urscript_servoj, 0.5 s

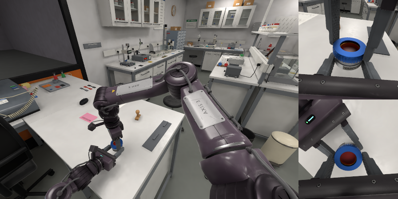R joints 114 28 -126 85 -68 23 -119, 557 -193 101, 0 0 -100, 99 -13 0, 60. L joints 32 10 -50 81 -28 -8 -150, 556 -192 61, 39 -88 -28, -91 -41 0, 55. Torso joints 769. Base. Camera 127 -59 605, 66 -55 -51, -64 -77 0
servoj([1.9928, 0.4950, -2.1977, 1.4757, -1.1867, 0.4029, -2.0695]) # right
rq_move(115) # right
servoj([0.5588, 0.1684, -0.8730, 1.4069, -0.4817, -0.1464, -2.6179]) # left
rq_move(128) # left
set_torso([0.769])
set_base([0.000, 0.000, 0.0000])

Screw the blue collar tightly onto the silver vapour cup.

servoj([1.9197, 0.5329, -2.0776, 1.4555, -1.2763, 0.3323, -1.0691]) # right
rq_move(140) # right
servoj([0.5580, 0.1684, -0.8735, 1.4066, -0.4812, -0.1472, -2.6175]) # left
rq_move(165) # left
set_base([0.000, 0.000, 0.0001])
